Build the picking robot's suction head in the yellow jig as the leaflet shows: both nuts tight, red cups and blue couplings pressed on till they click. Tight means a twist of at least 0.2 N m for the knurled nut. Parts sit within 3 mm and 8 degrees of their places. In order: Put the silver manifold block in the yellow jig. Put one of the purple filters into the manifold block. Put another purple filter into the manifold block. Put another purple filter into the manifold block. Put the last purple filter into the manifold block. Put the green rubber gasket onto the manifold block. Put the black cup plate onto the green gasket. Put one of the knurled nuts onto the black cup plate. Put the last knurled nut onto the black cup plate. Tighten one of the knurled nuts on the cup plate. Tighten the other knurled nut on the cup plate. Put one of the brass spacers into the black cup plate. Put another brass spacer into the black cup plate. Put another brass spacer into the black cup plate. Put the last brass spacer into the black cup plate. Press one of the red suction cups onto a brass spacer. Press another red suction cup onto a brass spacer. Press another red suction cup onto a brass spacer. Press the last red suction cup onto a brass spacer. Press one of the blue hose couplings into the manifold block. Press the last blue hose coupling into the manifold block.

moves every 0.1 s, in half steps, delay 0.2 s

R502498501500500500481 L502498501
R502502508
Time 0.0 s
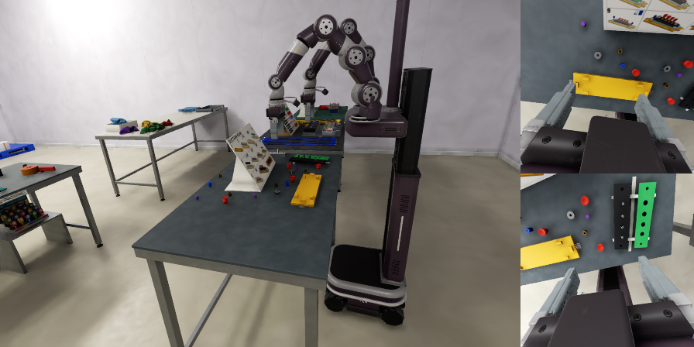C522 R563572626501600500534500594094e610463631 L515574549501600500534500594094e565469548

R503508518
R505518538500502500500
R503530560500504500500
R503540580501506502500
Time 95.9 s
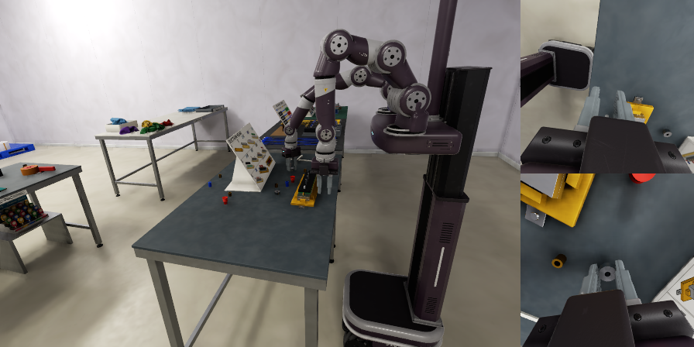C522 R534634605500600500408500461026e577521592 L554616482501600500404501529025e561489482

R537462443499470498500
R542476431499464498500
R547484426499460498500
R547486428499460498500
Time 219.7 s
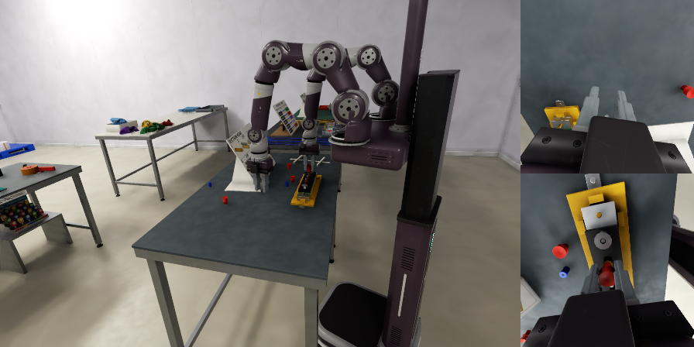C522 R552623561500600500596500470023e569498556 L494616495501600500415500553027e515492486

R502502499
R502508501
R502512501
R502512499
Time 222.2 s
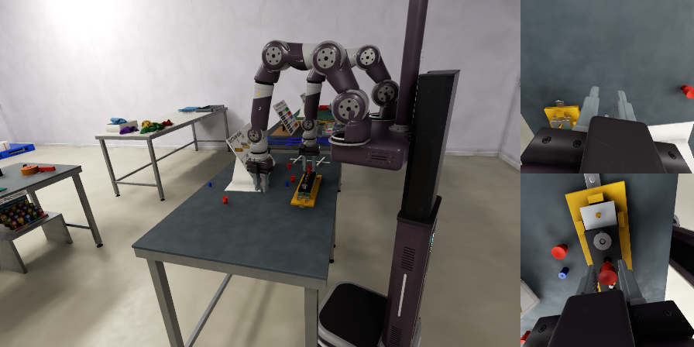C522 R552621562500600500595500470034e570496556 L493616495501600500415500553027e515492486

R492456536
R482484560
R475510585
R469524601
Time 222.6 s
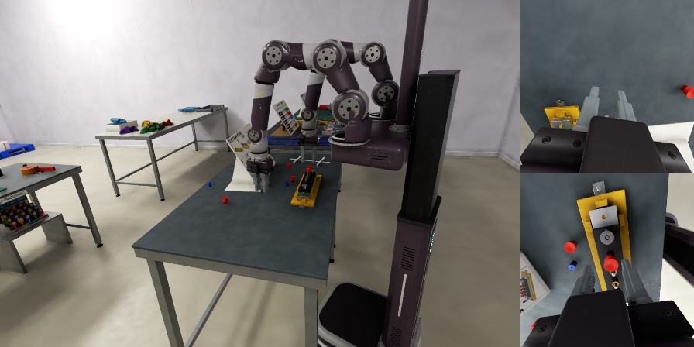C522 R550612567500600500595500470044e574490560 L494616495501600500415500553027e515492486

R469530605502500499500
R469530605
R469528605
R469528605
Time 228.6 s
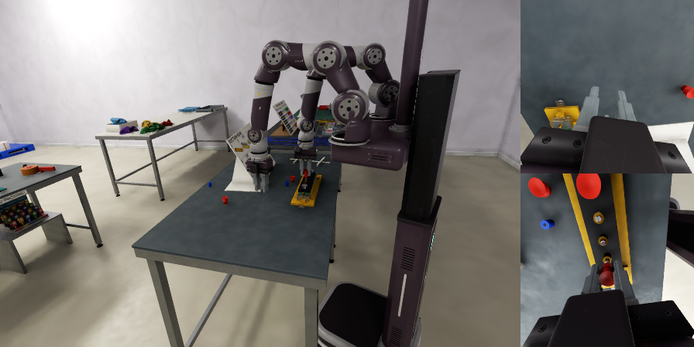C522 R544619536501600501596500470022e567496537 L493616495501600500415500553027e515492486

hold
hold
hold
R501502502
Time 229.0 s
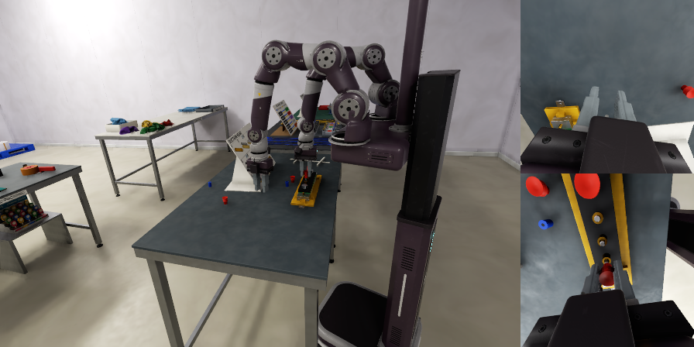C522 R544619535500600500596500470022e567496537 L494616495501600500415500553027e515492486

R501506504498500501500
R502508501
R502508501
R502508499
R502508499
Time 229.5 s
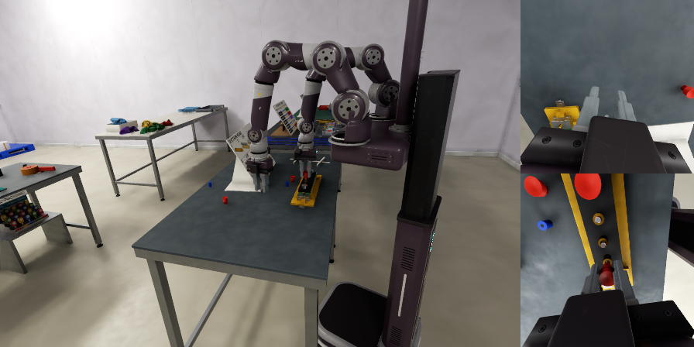C522 R544621536500600500595500470022e566497537 L494616495501600500415500553027e515492486

hold
hold
hold
hold
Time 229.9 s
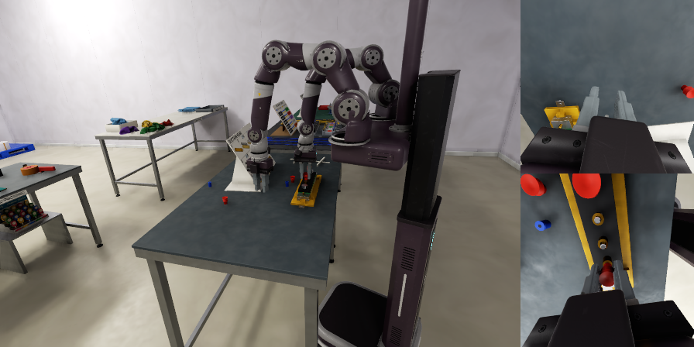C522 R544622536500600500596500470022e565498537 L494616495501600500415500553027e515492486

R502498501500500500490
R502498501500500500490
R502498501501500502490
R502498501501500502490
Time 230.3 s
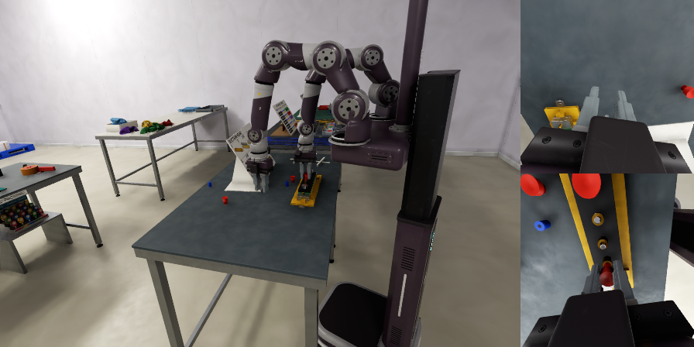C522 R544622536501600500596499470020e565498537 L494616495501600500415500553027e515492486

R502502501500500500490
R502508501
R502512499
R502514499
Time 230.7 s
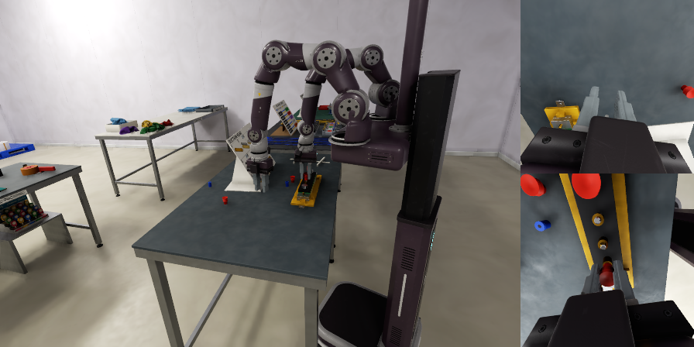C522 R544623536500600500596499470022e565499537 L494616495501600500415500553027e515492486

R502512501
R502514501
R502514501
hold
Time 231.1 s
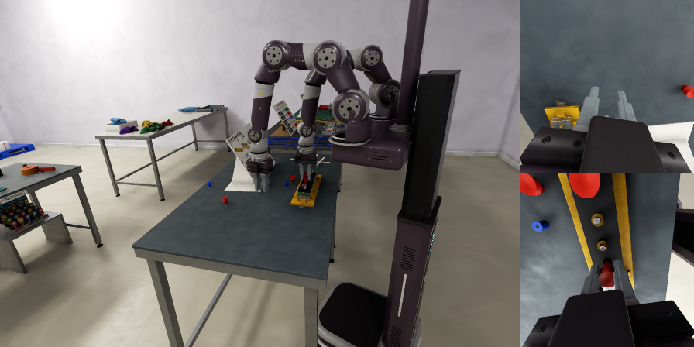C522 R544624536500600500596500470023e565500537 L494615495500600500415500553027e515492486

hold
R502504501
R502494501
R502492501
hold
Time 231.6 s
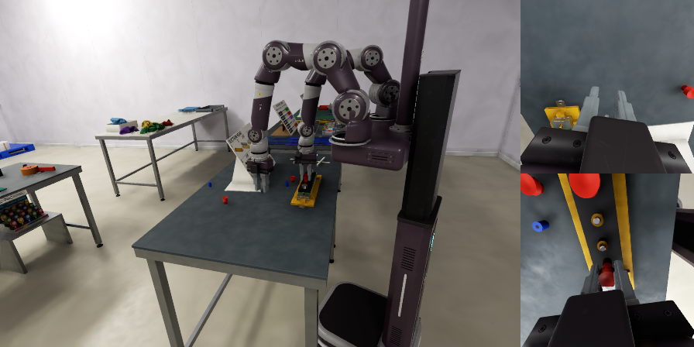C522 R544624536500600500596500470023e565500537 L494616495501600500415500553027e515493486

hold
R504492501501500502511
hold
hold
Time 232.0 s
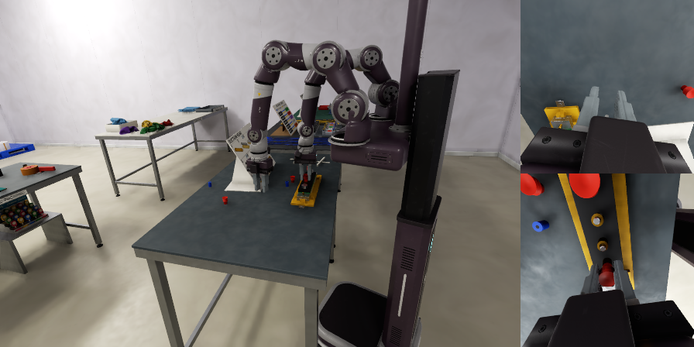C522 R544624536500600500595500470034e565499537 L494616495501600500415500553027e516492486

hold
hold
hold
R502486499 L493502506500502500517
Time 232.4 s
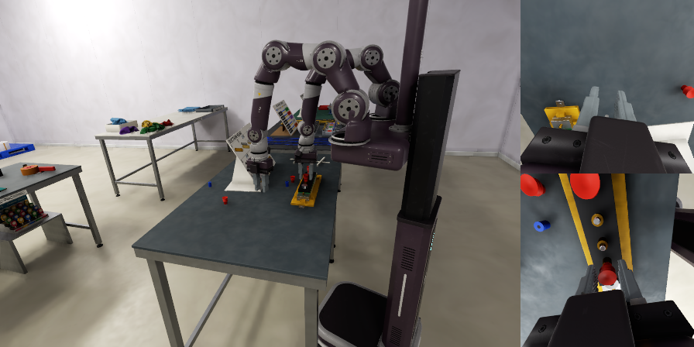C522 R544623536500600500595500470034e565499537 L493616495501600500415500553027e515492486

R502470501 L481504514500504500500
R506448505 L460510528500506500500
R512436511 L443514540500510500500
R526448532 L427518551500512500500
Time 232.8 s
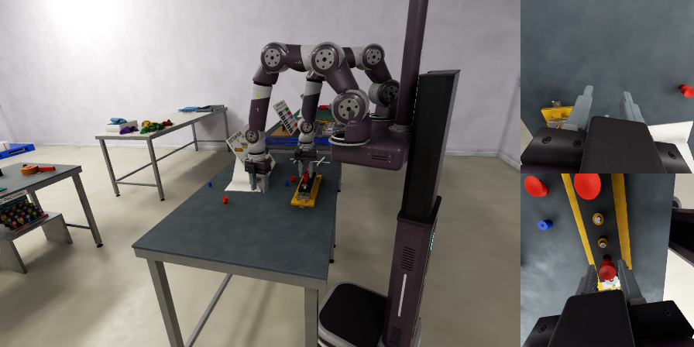C522 R544617536499600500595501470034e568494537 L489617498501600500416501555044e513495488

R543472554 L418520555501514502500
R558494575 L415520559501514502500
R567504586 L415520559501514502500
R570508590 L415520559501514502500
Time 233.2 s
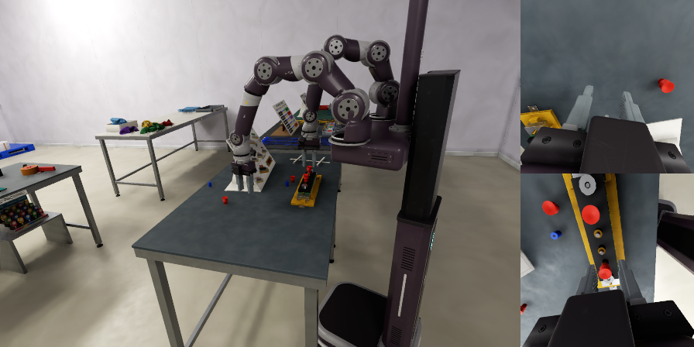C522 R552610546499600499596501470034e575487545 L472622509502600500422501563044e506506493

R573510591 L416522556501514502500
R573510591 L427522549501512504500
R575512590 L443522540501512504500
R573510591 L466522525
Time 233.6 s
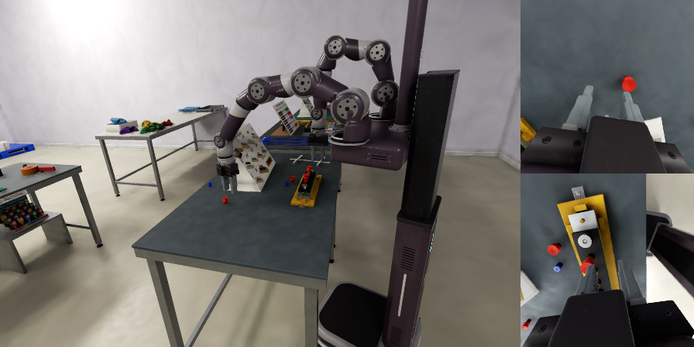C522 R566612565499600499596500470034e581487559 L454627521502600499429502570044e500523498

R575510590 L486524510502506501500
R571510585
R564510575 L502504499
R549508554503500497500 L502498499501500502500
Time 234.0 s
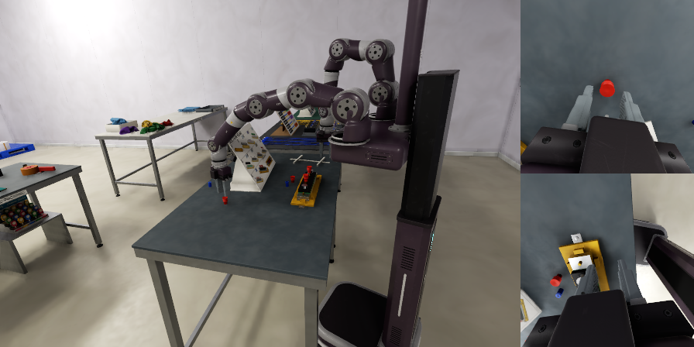C522 R579614584499600498596501470034e592489573 L449631524501600500432501573044e499532499

R531506533
R515502516
R506500507 L501500498
hold
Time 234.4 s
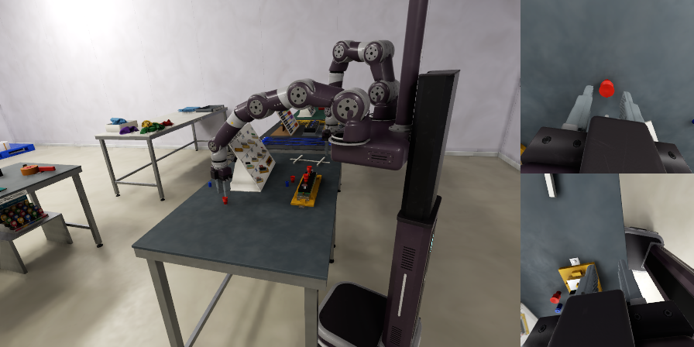C522 R586615592500600499596500471034e596490580 L449631524501600500432501573044e499532499

hold
hold
L502506499
L502516499
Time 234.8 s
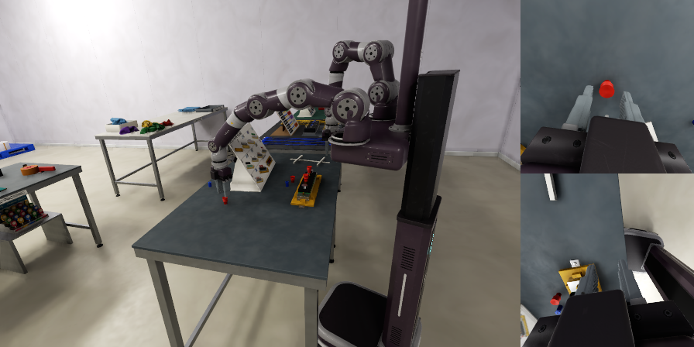C522 R586615592500600500596500470034e596490580 L449632524501600500432500573044e499532499

L502532499
L504540499
L504536499
L502522499
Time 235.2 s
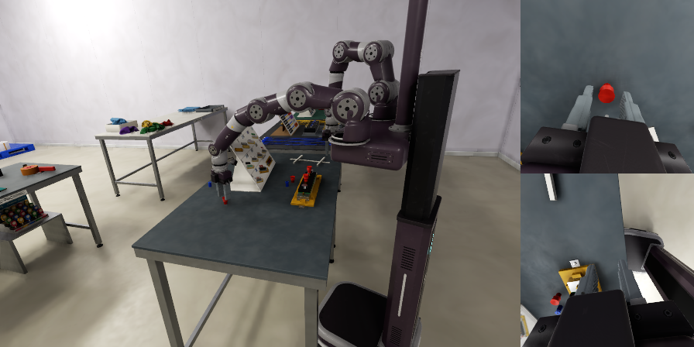C522 R586616592500600500596500470034e596490580 L450638524501600500432501573044e499538499

L502510499
L502502499
hold
L502498499500500500480
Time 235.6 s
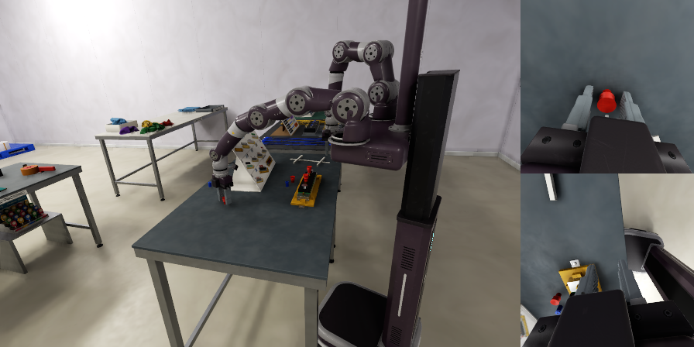C522 R586616592500600500596500470034e596490580 L450641524501600500432501573044e499542499

hold
hold
L502498499501500502497
hold
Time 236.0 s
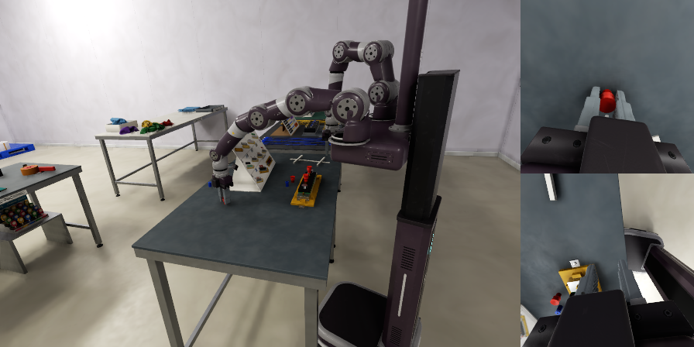C522 R586616592500600500596500470034e596490580 L450641524501600500432501573024e499542499

hold
hold
hold
L503484497
L503466497
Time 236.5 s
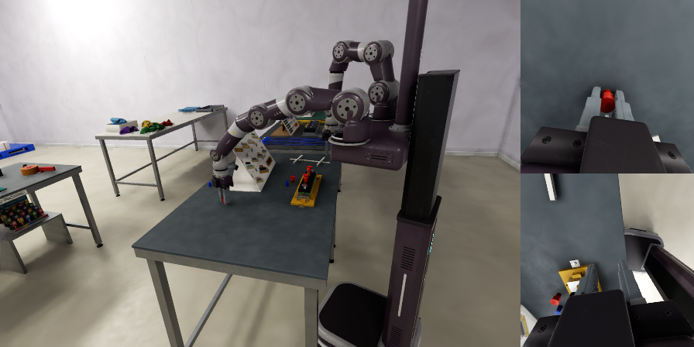C522 R586616592500600500596500470034e596490580 L450641524500600500432500573022e499542499

L504438499
L510418497500498500500
L533416492499496498500
L561430488499492498500
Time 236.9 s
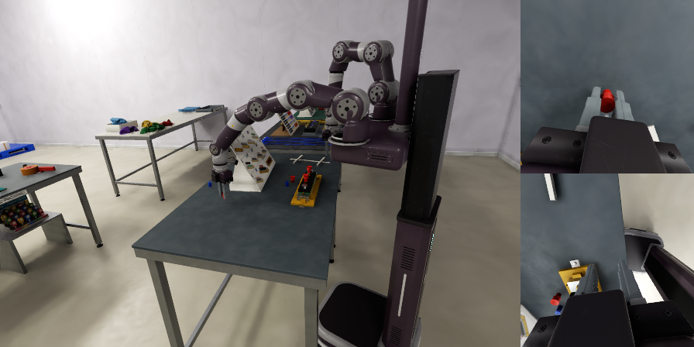C522 R586616592500600500596500470034e596490580 L450630524500600500432499573022e500529499

L589454482499488498500
L607476481499484498500
L617488486499482498500
L619490494499482498500
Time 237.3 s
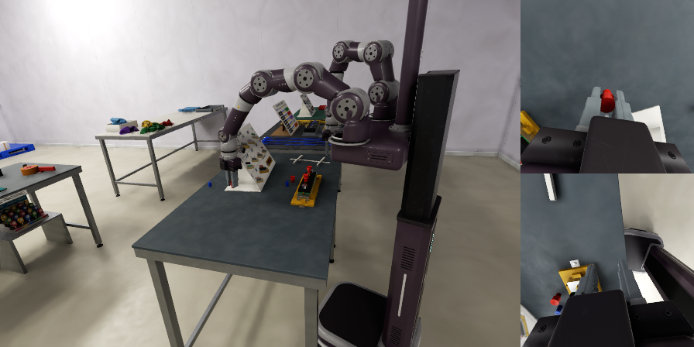C522 R586616592500600500596500470034e596490580 L467620521500600500426499567022e507509499

L617492507499484498500
L616492520499484498500
L613492531499484498500
L611490538499484498500
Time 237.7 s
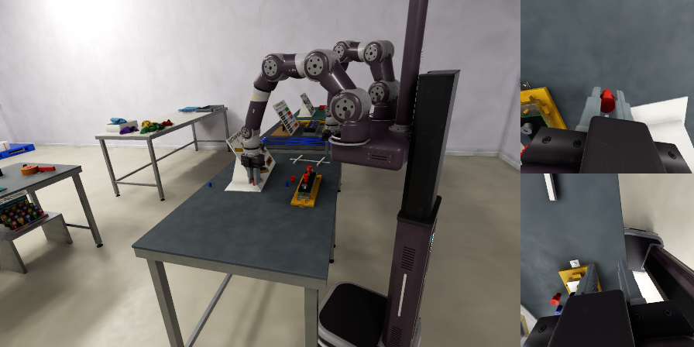C522 R586616592500600500596500470034e596490580 L491618522499600500418499558022e518499503

L611492542499484498500
R501498498 L611492542501482498500
L611492542501482498500
L611492542501484498500
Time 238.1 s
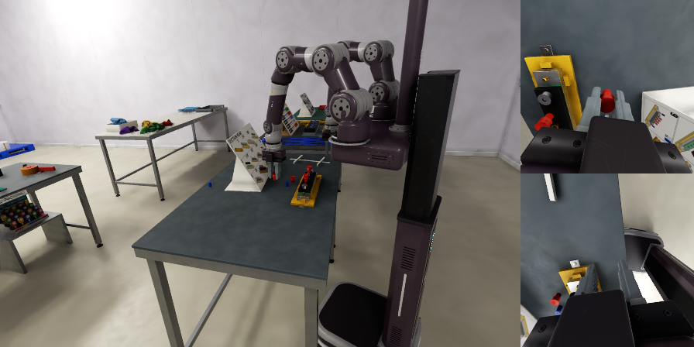C522 R586616592500600500596500470034e596490580 L514616531499600499412499547022e531494510

L612492542501484498500
L608492539501484498500
L592498535501486498500
L573506528501488498500
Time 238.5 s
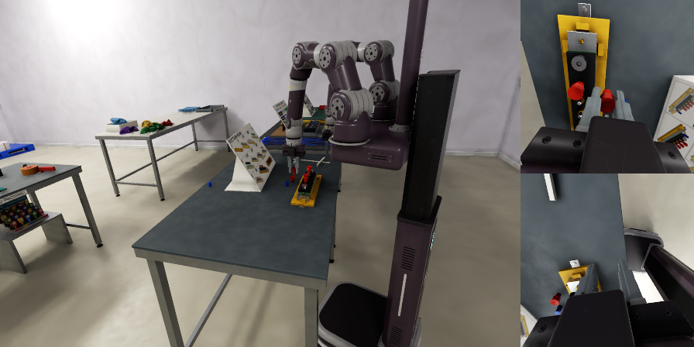C522 R586616592500600500596500470034e596490580 L536615540499600500407499536022e546492517

L544518516501490498500
L521524506501494498500
L506518500499496498500
hold
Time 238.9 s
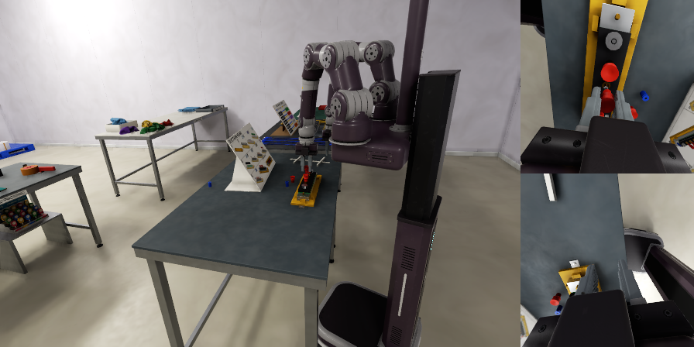C522 R586616593500600500596500470034e596490580 L546618544500600500405500530022e553495521

hold
hold
hold
hold
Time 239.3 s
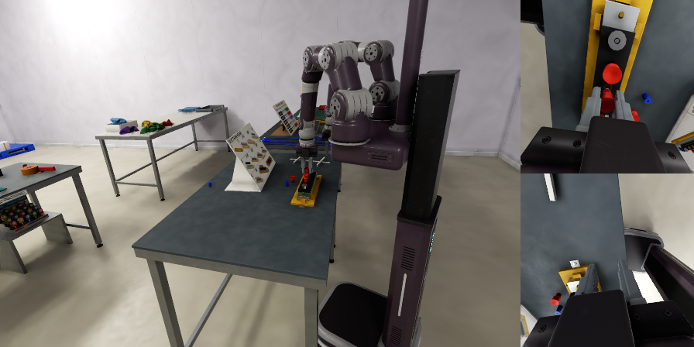C522 R586616592500600500596500470034e596490580 L546619544500600499404500529022e553496522

hold
hold
L499498496
hold
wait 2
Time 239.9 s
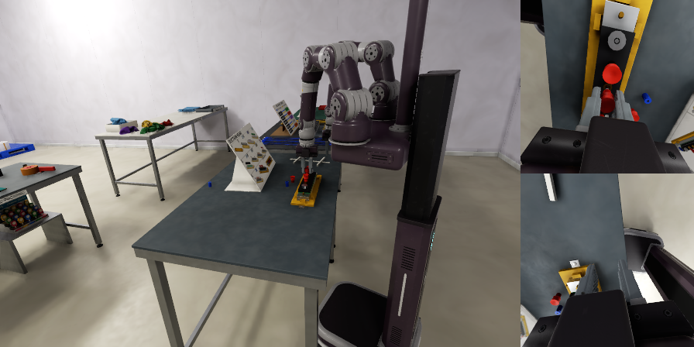C522 R586616592500600500596500470034e596490580 L546619544500600499404500529022e553496522

L501504498502500499500
L501508498
L499514496
L499516498
L501510498
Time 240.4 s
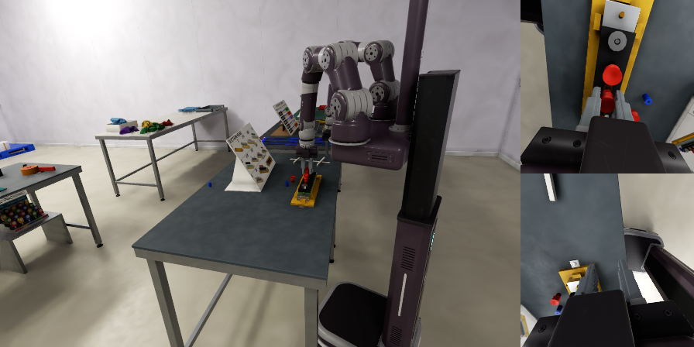C522 R586616592500600500596500470034e596490580 L546620544500600500404500529022e552497522

L501502498
hold
hold
L499498498500500500490
L499498498500500500490
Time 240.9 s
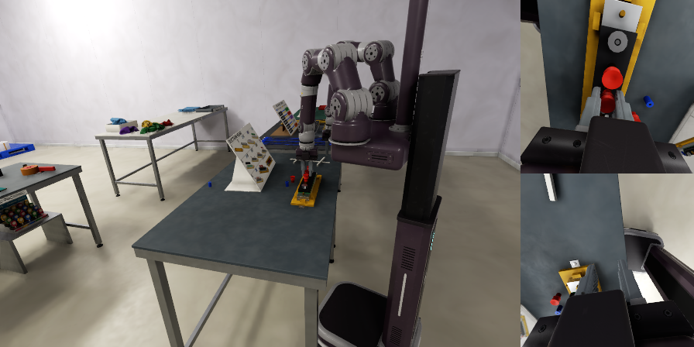C522 R586616592500600500596500470034e596490580 L546622544500600500404500529023e552499523

L501498498500500500490
hold
L501502498
L499508498
L499512498
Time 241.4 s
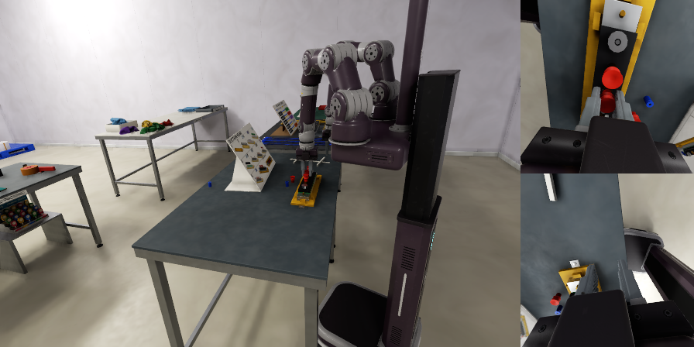C522 R586616592500600500596500470034e596490580 L546622544500600500404500529023e552499523

L499512498
L501514496
L501516496
L501516498
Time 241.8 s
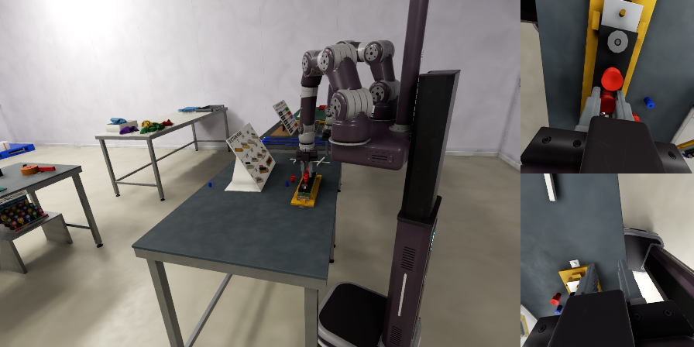C522 R586615592500600500596500470034e595490580 L546624544500600500404500529023e552500524

hold
hold
L501506498
L501496496
L501494496
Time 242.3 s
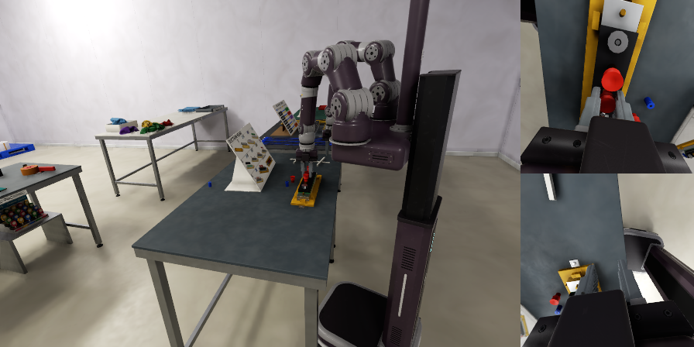C522 R586616592500600500596500470034e596490580 L546624544500600500404500529023e552500524

hold
hold
hold
hold
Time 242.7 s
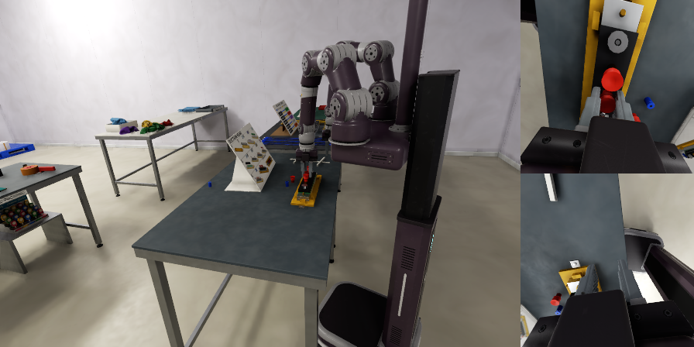C522 R586616593500600500596500470034e596490580 L546624544500600500404500529023e552500524

L501494498500500500511
hold
hold
hold
hold
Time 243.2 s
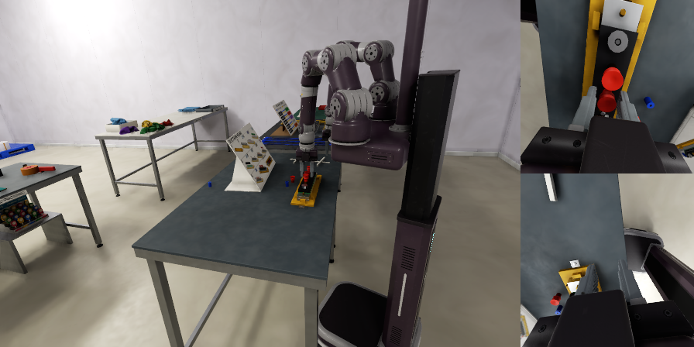C522 R586615592500600500596500470034e596490580 L546623544500600500404500529034e552499523

hold
L499486498
L499472498
L498452499
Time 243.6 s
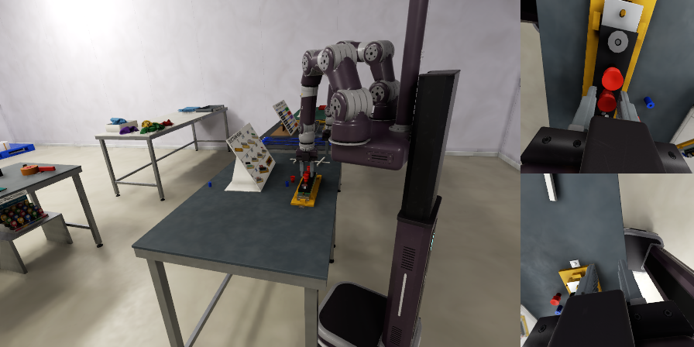C522 R586616593500600500596500470034e596490580 L546623544500600500404500529034e552499523

L494442502500500500510
L482458516
L467488531
L453518547
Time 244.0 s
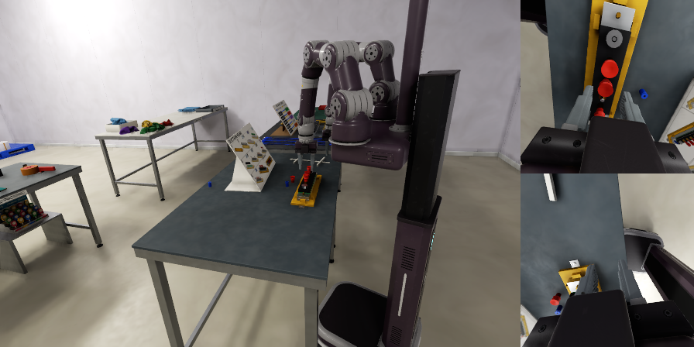C522 R586615592500600500596500470034e596490580 L544613546500600500404500529044e552491519

L446538564
L456548578
L471550584
L484548580
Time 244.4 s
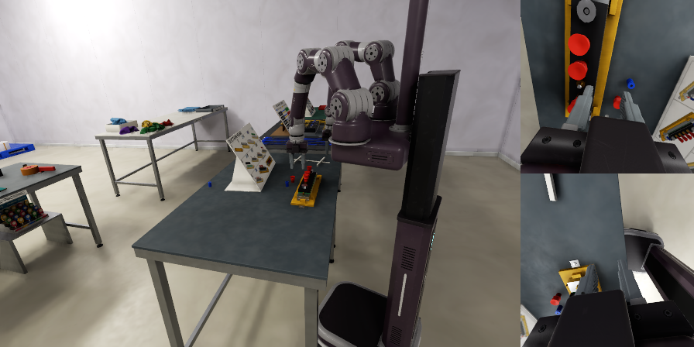C522 R586616593500600500596500470034e596490580 L534620559501600499404501529044e546502526

L493544567
L498536542
L499528519
L501516504
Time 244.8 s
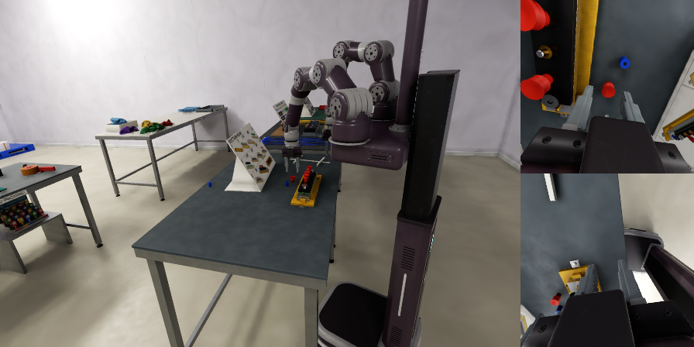C522 R586616593500600500596500470034e596490580 L532629573501600499404501529044e545516533

hold
hold
hold
hold
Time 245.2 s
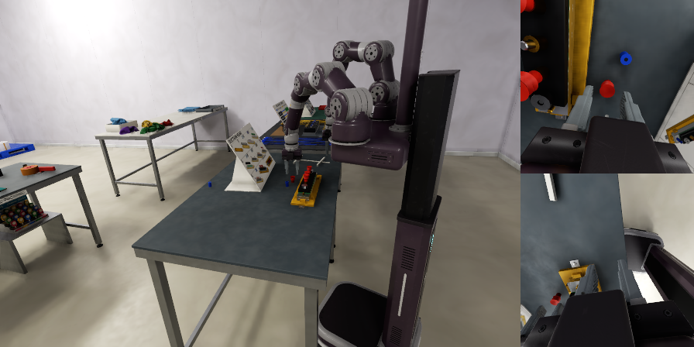C522 R586616592500600500596500470034e596490580 L532631574500600500404500529044e545518534

L499506498
L499518498
L499532496
L499540498
L499534498
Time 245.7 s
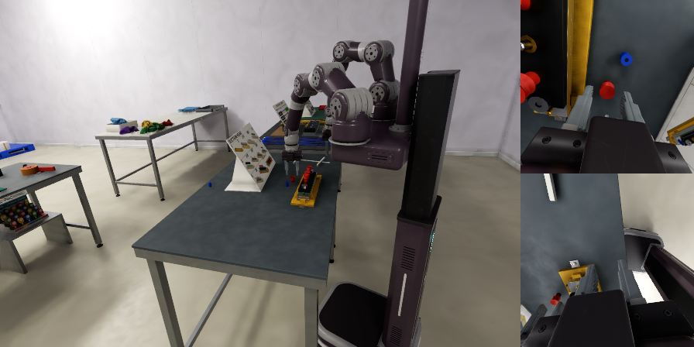C522 R586616592500600500596500470034e596490580 L532634574500600500404501529044e545522535

L501524498
L501510498
L501502498
hold
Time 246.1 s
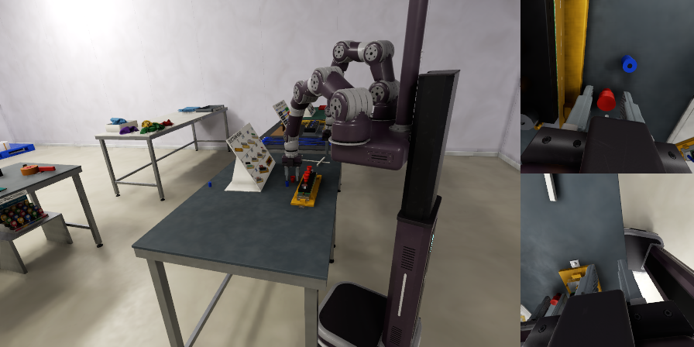C522 R586616593500600500596500470034e596490580 L532641574501600500404501529044e545527535

L499498496501500502480
L499498498
hold
L501498498500500500497
